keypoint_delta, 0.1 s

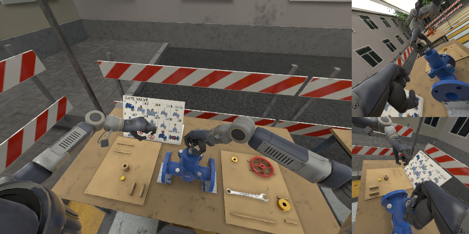R 63 507 306, -29 93 -21, -61 -1 79, 7, tips 18 31 105, 18 63 107, 6 44 75, -10 40 66, -21 39 59. L -124 517 391, 44 89 9, -87 45 -18, 13, tips 18 -27 107, 17 -67 107, 6 -43 74, -10 -40 66, -22 -39 59. Base. Camera 1515, 0 70 71, 100 0 0

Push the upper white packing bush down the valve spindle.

R500506497501501499498501510t500498502i499504502m500500501r500500500l500500500 L500500500496502500503498501t500500500i500500500m500500500r500500500l500500500 B500500500
